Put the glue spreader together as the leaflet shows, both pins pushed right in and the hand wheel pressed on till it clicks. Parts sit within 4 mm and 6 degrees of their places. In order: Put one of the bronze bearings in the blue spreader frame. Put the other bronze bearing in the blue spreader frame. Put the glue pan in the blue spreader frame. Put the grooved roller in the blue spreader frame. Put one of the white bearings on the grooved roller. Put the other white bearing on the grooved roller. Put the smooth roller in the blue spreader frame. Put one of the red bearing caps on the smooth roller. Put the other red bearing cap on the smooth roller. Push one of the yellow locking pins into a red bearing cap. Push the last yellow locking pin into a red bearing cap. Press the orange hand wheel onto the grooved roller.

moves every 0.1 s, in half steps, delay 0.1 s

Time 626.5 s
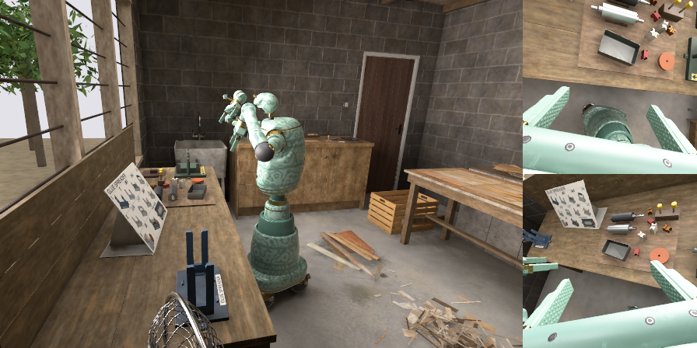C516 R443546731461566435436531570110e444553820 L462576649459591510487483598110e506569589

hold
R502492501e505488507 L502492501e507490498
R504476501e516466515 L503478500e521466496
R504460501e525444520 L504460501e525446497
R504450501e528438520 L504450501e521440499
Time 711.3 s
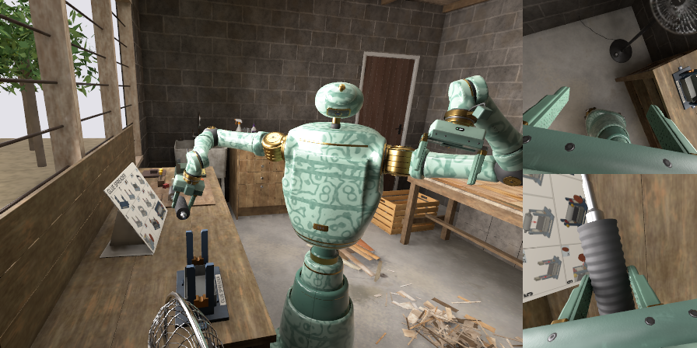C516 R425612517466594508590530532049e444553584 L612546422471591469409484537110e680546448

R559448419487500500500
R561454413489500501500
R564460413490500503500
R565466411493502502500
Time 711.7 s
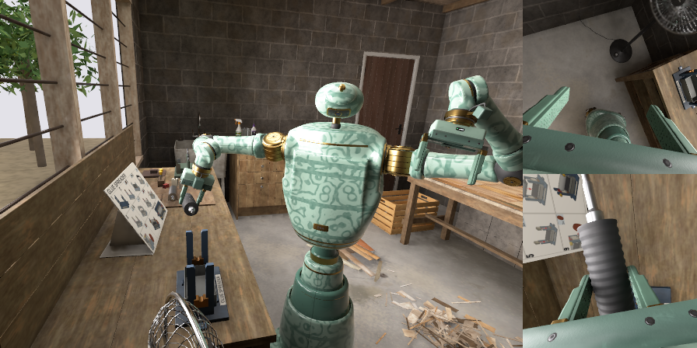C516 R439602498466594499590533529049e439562565 L613546422471591469409484537110e680546448

R565472411495502503500
R565482411496502505500e501490386
R566490414498504503500e509476389
R564498416500506503500e517466388
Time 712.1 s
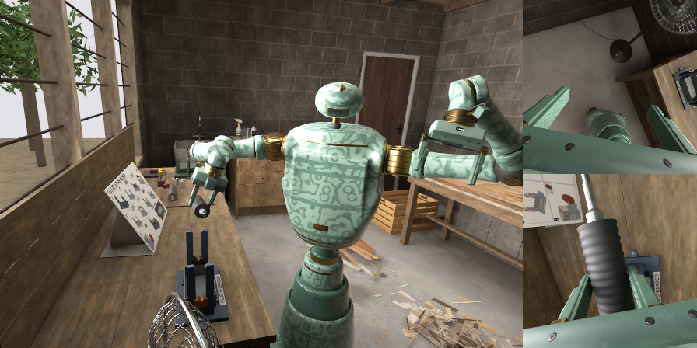C516 R452598480464593498590535527049e440561541 L613546422471591469409484537110e680546448

R564506416503506505500e527464386
R563514417505506507500e537466389
R564520420507506508500
R560526425508506506500
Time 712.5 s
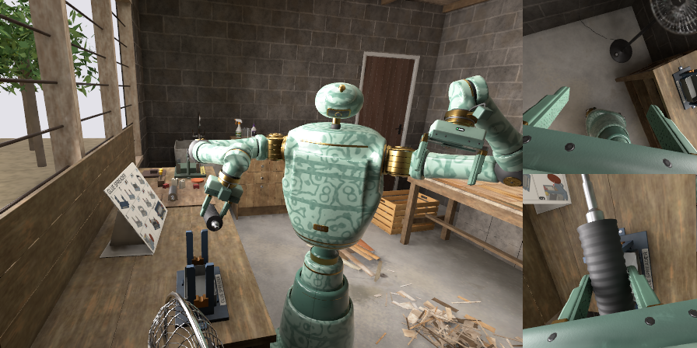C516 R466601463461592503590537524049e448555517 L613546422471591469409484537110e680546448

R555530431508506506500
R544526445508506503500
R531518464505504504500
R515508484
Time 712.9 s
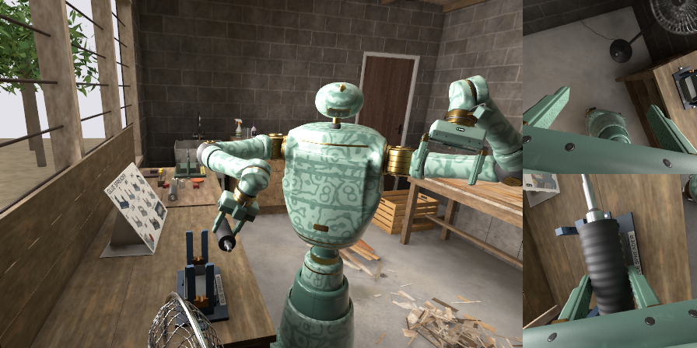C516 R476607449458590510589539522049e459555502 L613546422471591469409484537110e680546448

R505502497
hold
hold
R478496498
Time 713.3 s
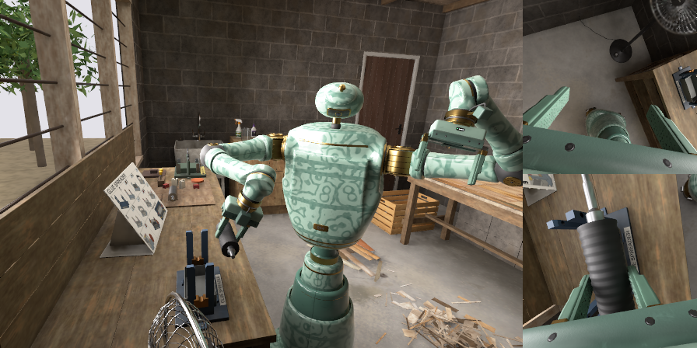C516 R477608448457590510589540522049e459556501 L613546422471591469409483537110e680546448

R454496494503502500500e490502513
R426498487e488506516
R414502483
R426522487502500501500
